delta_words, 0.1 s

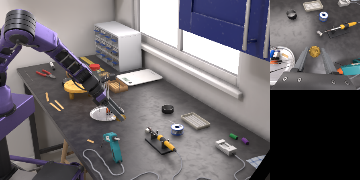R -75 717 1388, 60 80 5, 8 0 -100, 44. Camera 792, -1 40 92, 100 2 0

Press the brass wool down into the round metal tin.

R right 50 up 2 away 18 ccw 2 tipright 1 close 8
